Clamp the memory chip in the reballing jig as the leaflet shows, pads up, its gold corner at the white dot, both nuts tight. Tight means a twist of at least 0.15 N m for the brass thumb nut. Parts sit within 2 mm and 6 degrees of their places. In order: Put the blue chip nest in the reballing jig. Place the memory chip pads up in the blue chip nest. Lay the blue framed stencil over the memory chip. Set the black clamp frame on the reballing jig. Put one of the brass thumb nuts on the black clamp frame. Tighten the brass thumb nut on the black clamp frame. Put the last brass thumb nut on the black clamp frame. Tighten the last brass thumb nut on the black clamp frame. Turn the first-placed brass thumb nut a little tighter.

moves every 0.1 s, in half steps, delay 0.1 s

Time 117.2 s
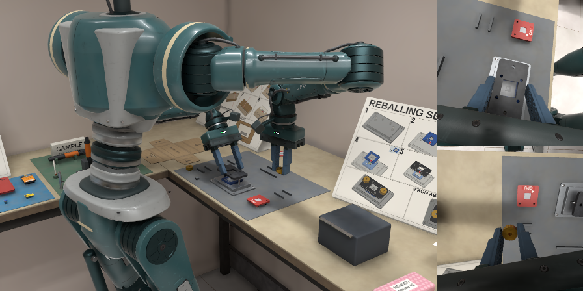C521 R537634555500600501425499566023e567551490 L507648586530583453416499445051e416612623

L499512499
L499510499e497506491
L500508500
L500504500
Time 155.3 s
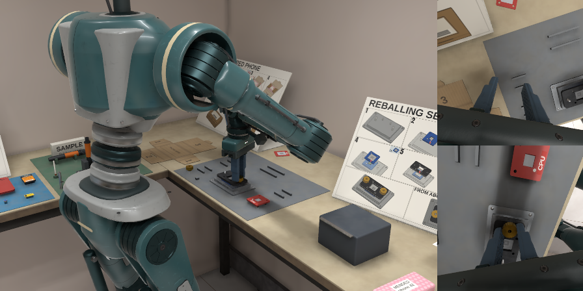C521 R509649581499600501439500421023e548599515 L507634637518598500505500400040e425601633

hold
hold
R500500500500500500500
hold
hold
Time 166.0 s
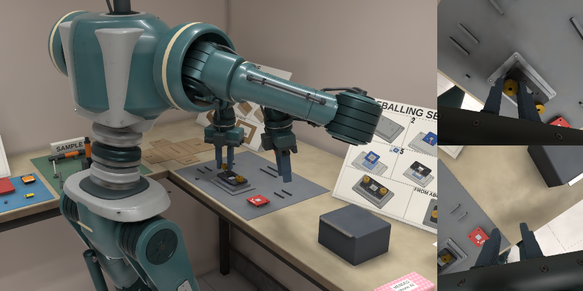C521 R537628533514599503517500401033e557568461 L501649595500600500591500459023e435600630

L500504500
L501506499
L501508499
L500510500
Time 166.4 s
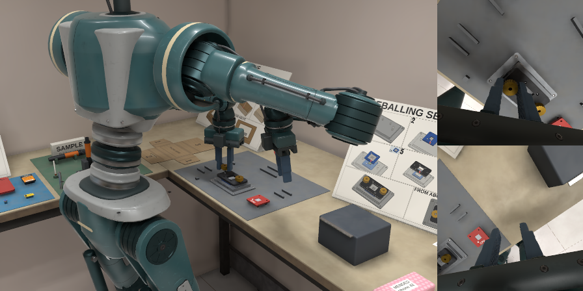C521 R537628533514599503517500401033e557568461 L501650595500600500591500459023e434600629

L500512500
L500510500
L500500500
hold
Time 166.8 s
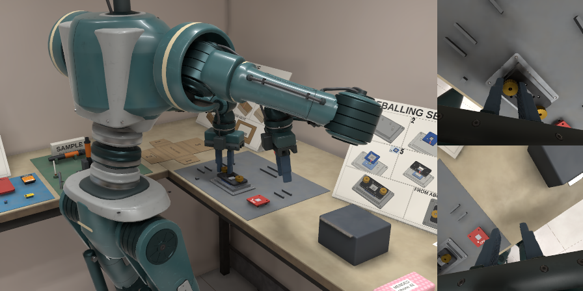C521 R537628533514599503517500401033e557568461 L501652595500600500591500459023e434601629

hold
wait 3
L500500500500508500500
L500500500500542500500
L500500500500580500500
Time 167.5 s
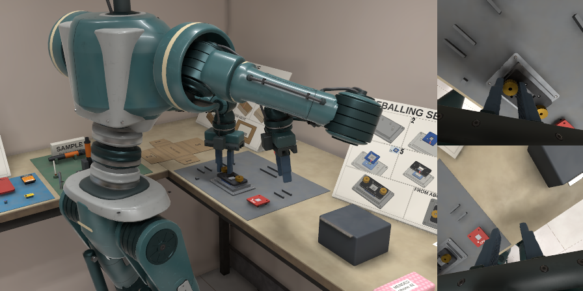C521 R537628533514599503517500401033e557568461 L501652595500600500588500453023e434601629

L500500500500596500500
L500500500500598500500
L500500500500598500500
L500500500500600500500
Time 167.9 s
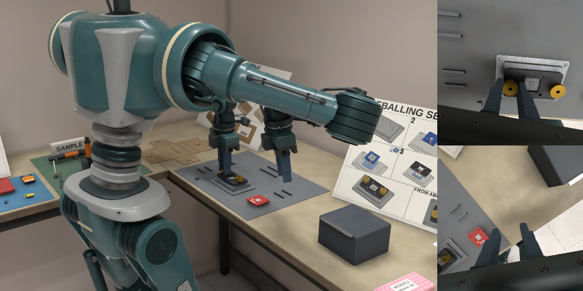C521 R537628533514599503517500401033e557568461 L501652595500600500535500406023e436595633

L500500500500600500500
L500500500500598500500
L499500499500598500500
L499500499500600500500
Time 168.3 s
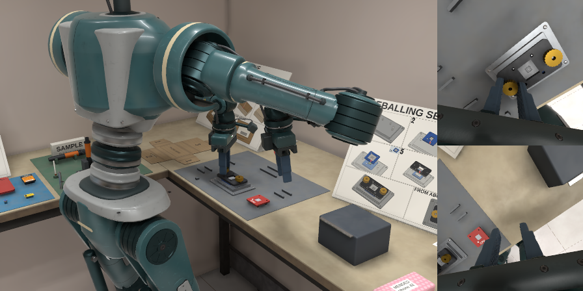C521 R537628533514599503517500401033e557568461 L501652595500600500461500408023e439589636

L499500499500600500500
L499500499500600500500
L499500499500598500500
L499500499500598500500
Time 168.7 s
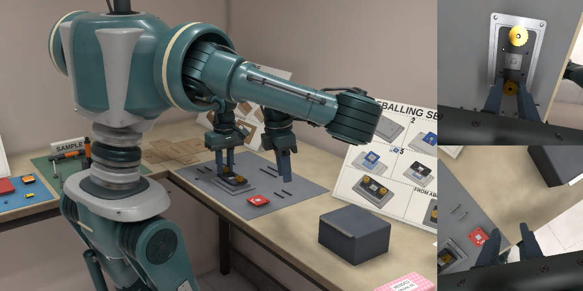C521 R537628533514599503517500401033e557568461 L501652595500600500408500461023e441583638

L497500497500600500500
L497500497500600500500
L497500497500600500500
L497500497500600500500
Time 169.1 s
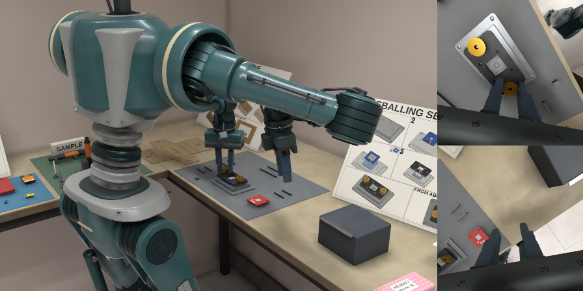C521 R537628533514599503517500401033e557568461 L501652595500600500406500535023e443578639

L497500497501598501500
L496500498500598503500
L496500498499600501500
L496500498500600500500
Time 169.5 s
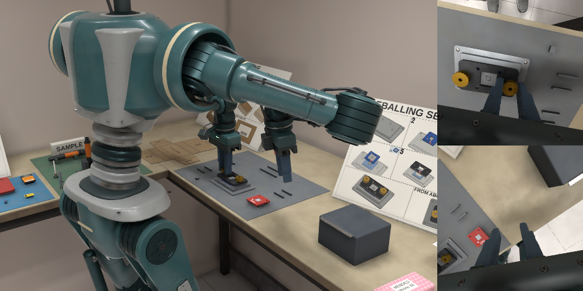C521 R537628533514599503517500401033e557568461 L501652595500600500466500594023e446572640

L496500498501598501500
L496500498501592501500
L496500498501558501500
hold
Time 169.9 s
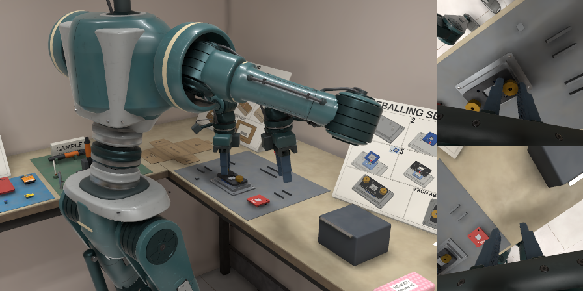C521 R537628533514599503517500401033e557568461 L501652595501600500525500597023e448569640

hold
hold
L497498500499500501510
L499496501499494501506
L500496503500456500500
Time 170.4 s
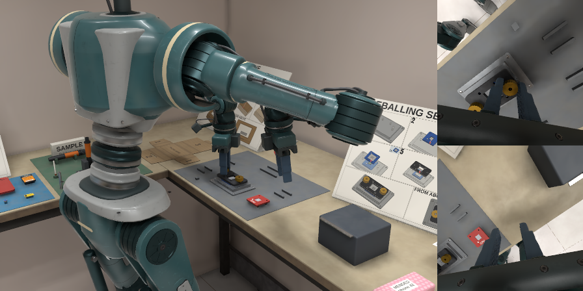C521 R537628533514599503517500401033e557568461 L501652595500600500529500596025e448568640

L501498501500416500500
L501500499500400500500
L500500500500396500500
L500500500500396500500
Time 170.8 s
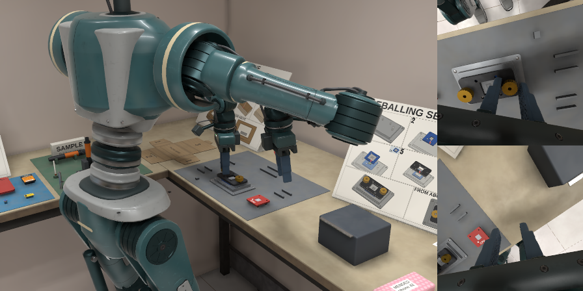C521 R537628533514599503517500401033e557568461 L501652595500600500477500597029e446571640

L500500500500396500500
L500500500499398501500
L500500500499398501500
L501500501500396500500
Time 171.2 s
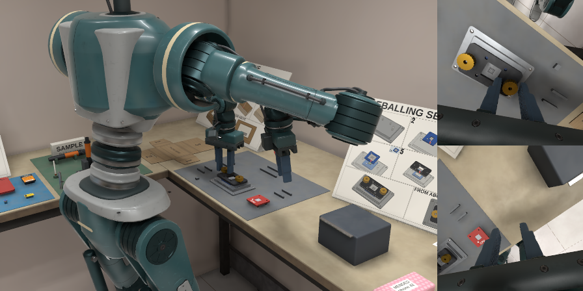C521 R537628533514599503517500401033e557568461 L501651595500600500409500542029e444577639

L500500500500396500500
L500500500500398500500
L501500499500398500500
L500500500501398501500
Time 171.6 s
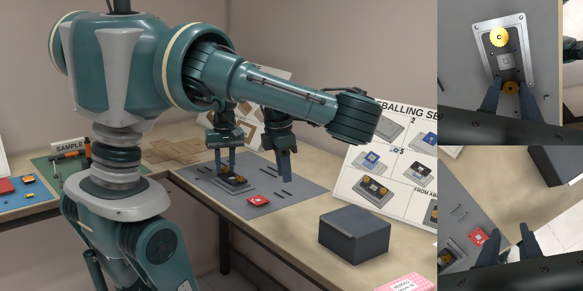C521 R537628533514599503517500401033e557568461 L501651595500600500406500465029e441582638

L500500500500398500500
L500500500500396500500
L500500500500396500500
L501500499500396500500
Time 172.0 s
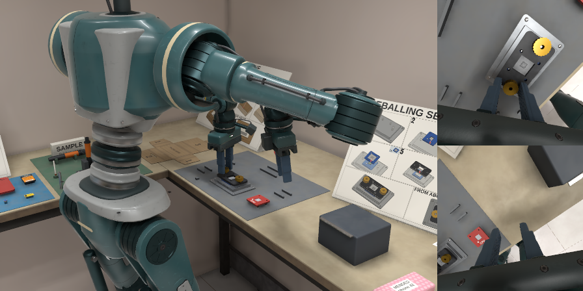C521 R537628533514599503517500401033e557568461 L501651595500600500459500409029e439588636

L500500500500398500500
L500500500500398500500
L500500500500396500500
L500500500499398501500
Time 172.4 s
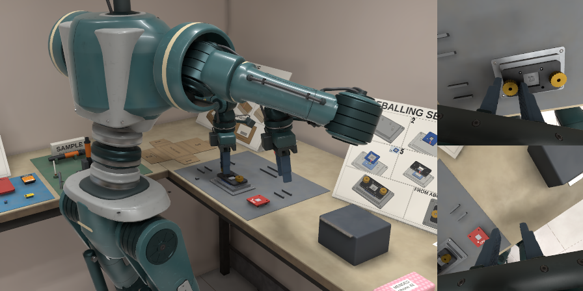C521 R537628533514599503517500401033e557568461 L501651595500600500527500404029e437592634

L500500500499398501500
L501500499500396500500
L501500499501398501500
L500500500501398501500
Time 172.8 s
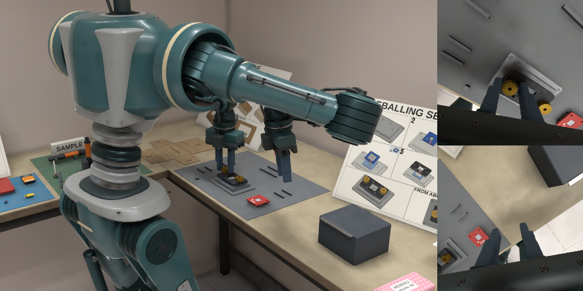C521 R537628533514599503517500401033e557568461 L501651595500600500588500452029e435599631

L500502500500396500500
L500500500500398500500
L500500500500404500500
L500500500500440500500
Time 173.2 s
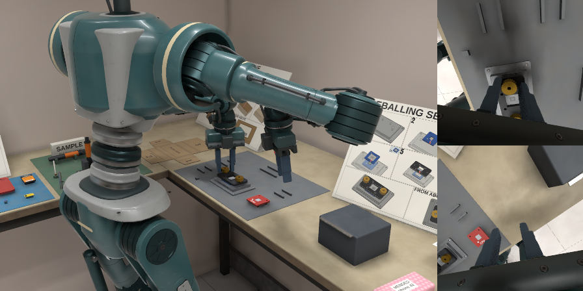C521 R537628533514599503517500401033e557568461 L501651595500600500593500537029e433607624

hold
hold
L500500500500500500490
hold
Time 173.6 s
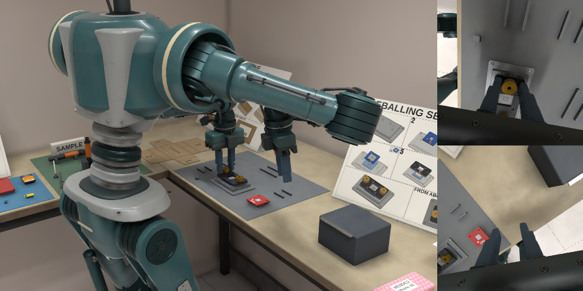C521 R537628533514599503517500401033e557568461 L501651595500600500585500553029e432608623

hold
hold
L503500503500508500500
L501500501501546499495
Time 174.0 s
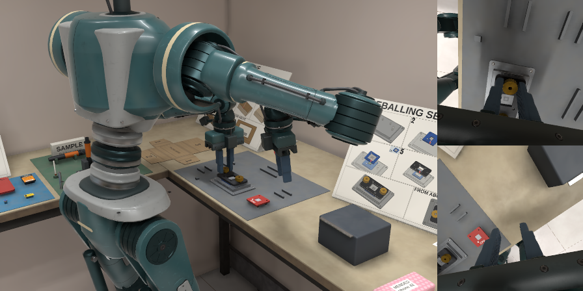C521 R537628533514599503517500401033e557568461 L501651595500600500585501552023e432607623

L501500501501588499500
L501500501500606500500
L501500501501608499500
L501500501501608499500
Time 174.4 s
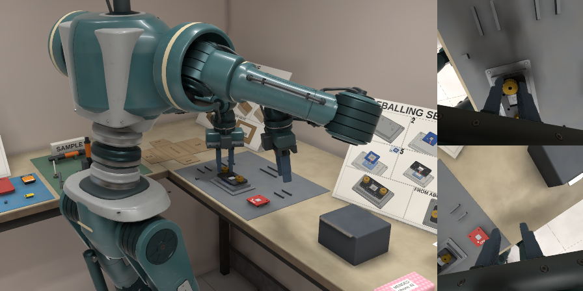C521 R537628533514599503517500401033e557568461 L501651595499600500600501500023e434603628

L501500501500608500500
L501500501499608499500
L501500501500610497500
L501500501501610499500
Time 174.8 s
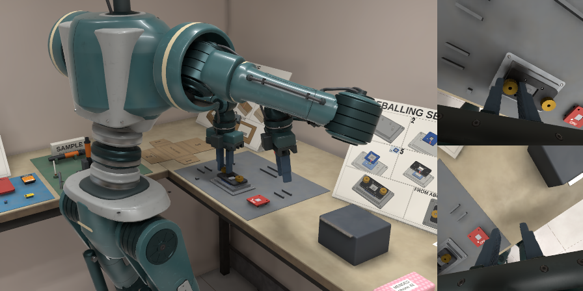C521 R537628533514599503517500401033e557568461 L501651595499600500568500427023e436596633

L501500501500608500500
L501500501500608500500
L501500501501608499500
L501500501501610499500
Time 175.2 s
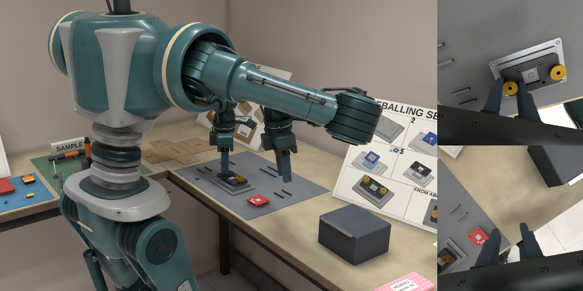C521 R537628533514599503517500401033e557568461 L501651595499600500492500400023e439589636

L501500501500608500500
L501500501500608500500
L501500501500608500500
L501500501500608500500
